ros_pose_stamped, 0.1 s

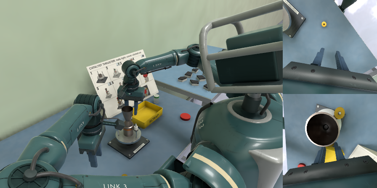R 489 -58 139, 0 1 -100, 87 50 0, 28. L 385 230 155, 0 0 -100, -54 84 0, 37. Base. Camera -29 497 672, 55 -67 -50, -77 -64 0
right_pose: {position: {x: 0.4889, y: -0.0576, z: 0.1391}, orientation: {x: -0.502, y: -0.865, z: -0.005, w: 0.003}}
right_gripper: {position: 0.0276}
left_pose: {position: {x: 0.3855, y: 0.2300, z: 0.1545}, orientation: {x: -0.280, y: 0.960, z: 0.001, w: 0.000}}
left_gripper: {position: 0.0371}
base: {forward: 0.0000, left: 0.0000, turn_left: 0.000}

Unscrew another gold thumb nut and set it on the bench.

right_pose: {position: {x: 0.4771, y: -0.0355, z: 0.1391}, orientation: {x: -0.500, y: -0.866, z: -0.003, w: 0.004}}
right_gripper: {position: 0.0267}
left_pose: {position: {x: 0.3848, y: 0.2300, z: 0.1550}, orientation: {x: -0.280, y: 0.960, z: 0.001, w: 0.001}}
